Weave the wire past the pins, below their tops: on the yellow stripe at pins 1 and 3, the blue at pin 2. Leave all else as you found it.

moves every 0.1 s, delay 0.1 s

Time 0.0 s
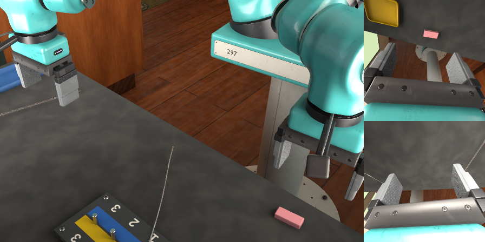C538 R439601411499600500418500558094 L549602356500600500419500558094

hold
R507501498500498500500
R517503494500495500500
R530505488500492500500
R542507484500489500500
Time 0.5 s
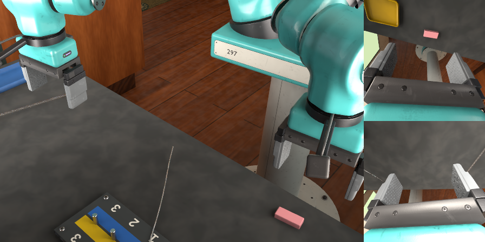C538 R446603408500600500415500552094 L549602356500600500419500558094

R550507482500487500500
R550507482500487500500
R549508481500487500500
R550509481500486499500
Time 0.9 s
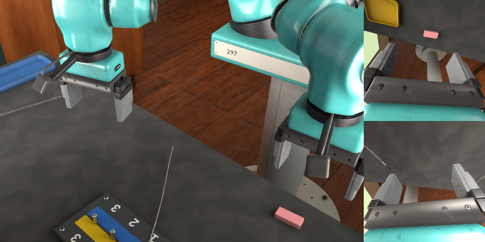C538 R468606400499600500406499534094 L549601356500600500419500558094

R550509482500486499500
R550508481500487500500
R543507484500489500500
R533505488500491500500
